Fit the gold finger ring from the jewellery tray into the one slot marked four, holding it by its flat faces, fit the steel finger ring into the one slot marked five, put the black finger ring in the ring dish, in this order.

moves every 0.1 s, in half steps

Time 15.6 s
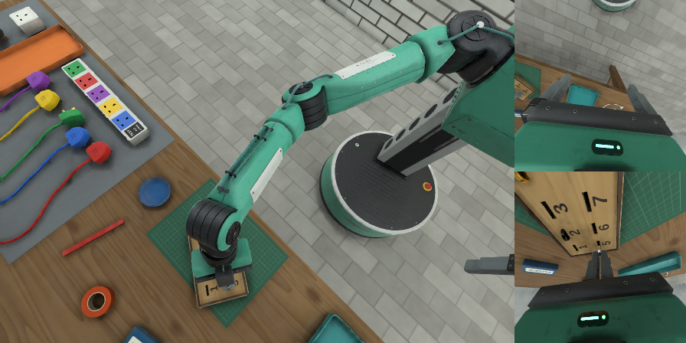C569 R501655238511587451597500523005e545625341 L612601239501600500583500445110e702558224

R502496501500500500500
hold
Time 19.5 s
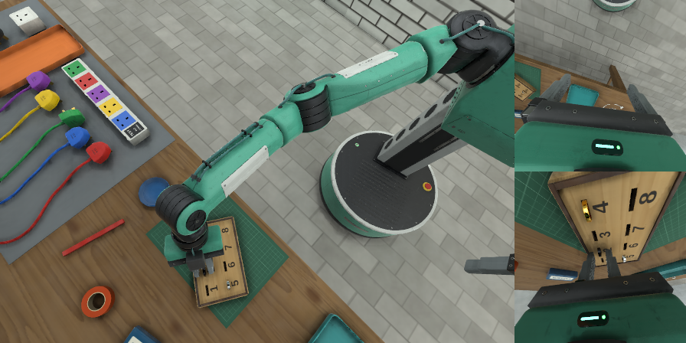C569 R486659245511587452597500522022e545621338 L612601239501600500583500445110e702558224

hold
hold
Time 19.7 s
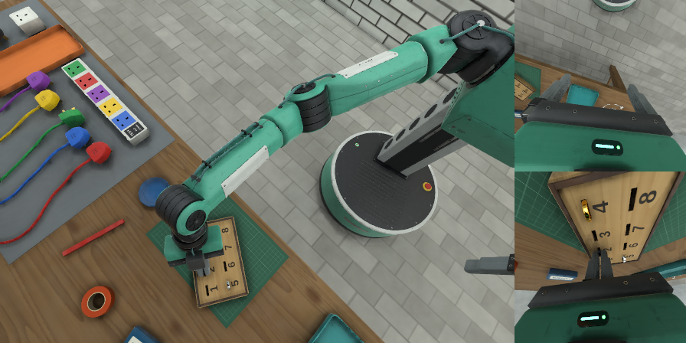C569 R486659245511587452597500522004e545621338 L612601239501600500583500445110e702558224

hold
hold
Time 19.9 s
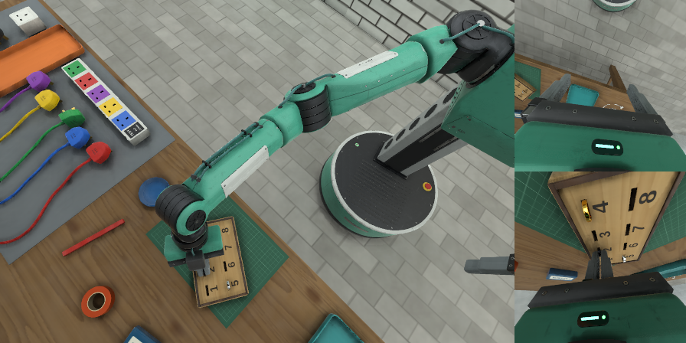C569 R486659245511587452597500522005e545621338 L612601239501600500583500445110e702558224

hold
R504488501
R504480501
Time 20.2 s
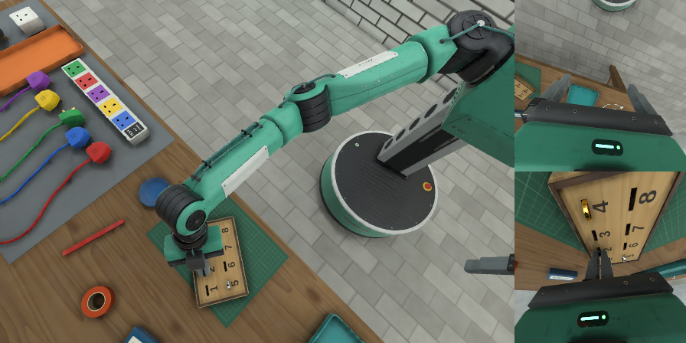C569 R486659245511587452597500522005e545621338 L612601239501600500583500445110e702558224

R504470501
R501464504499500502500
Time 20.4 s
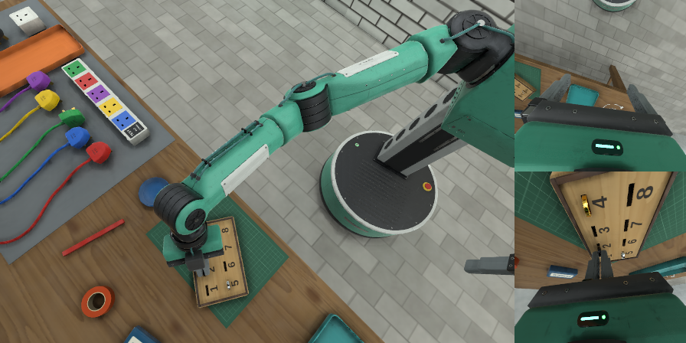C569 R486656245511587452597500522005e545620338 L612601239501600500583500445110e702558224

R490458518499500504500
R474458534498500508500
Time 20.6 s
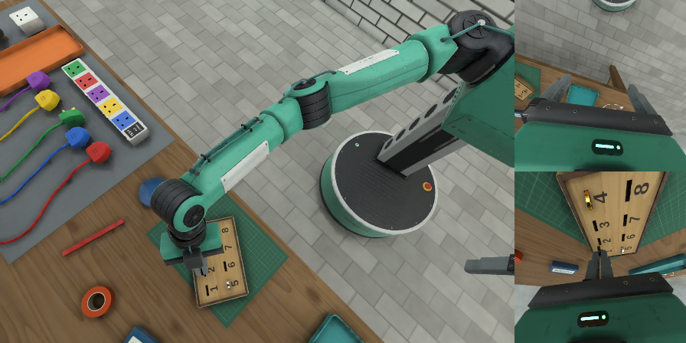C569 R485652247510587451597501522005e544618339 L612601239501600500583500445110e702558224

R457466556496500511500
R443478572497500516500e481488546
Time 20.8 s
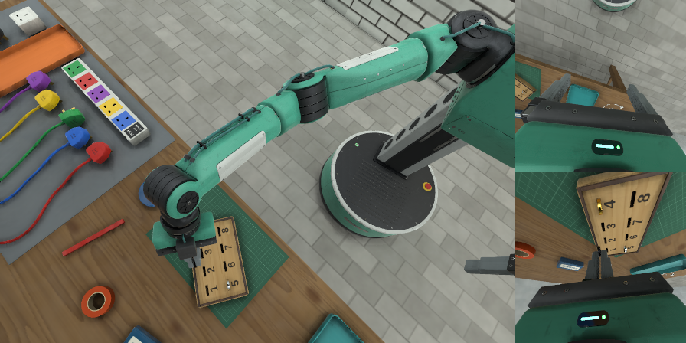C569 R480648252507587450597505522005e542617343 L612601239501600500583500445110e702558224

R438488577497500516500
R436492576495500515500
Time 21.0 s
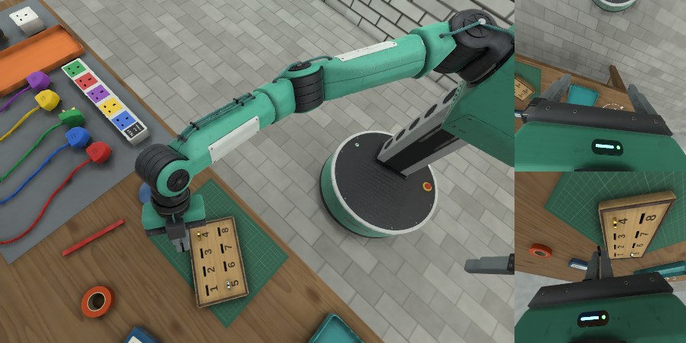C569 R473647260502586449597511522005e540616349 L611601239501600500583500445110e702557224

R435498578496500518500
R435496578496500518500
